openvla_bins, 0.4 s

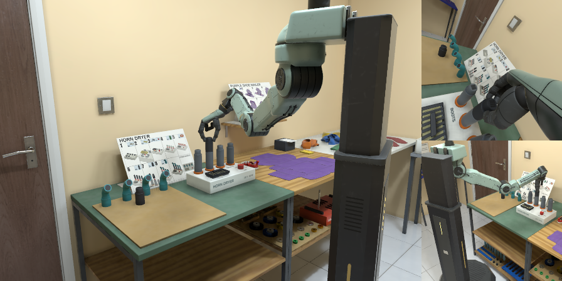R -7 -11 1697, -4 97 23, -98 -7 16, 28, tips 19 33 148, 31 79 151, 7 79 150, -14 52 67. Base. Camera 584, -2 -98 -21

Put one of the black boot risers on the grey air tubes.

128 128 128 128 128 128 95 128 121 128 128 135 128 128 134 128 128 127 132 128 128 128
